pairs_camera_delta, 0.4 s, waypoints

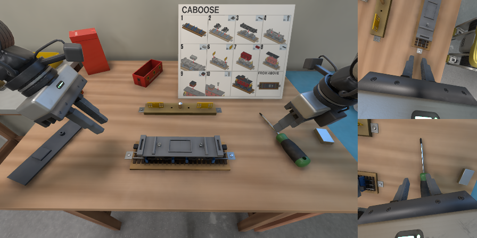R 289 16 408, -9 50 86, 95 -22 22, 43. L -181 11 345, 44 59 68, 3 75 -67, 19. Base. Head 0 48. Camera 387, 0 -67 -74

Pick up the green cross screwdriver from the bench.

R: position x=+18 y=+9 z=+14 rotation rx=-0.7 ry=+5.3 rz=+3.7 | L: position x=-12 y=-3 z=+0 rotation rx=-0.5 ry=-0.1 rz=+0.0 | base forward=+0 left=+0 turn_left=+0.0
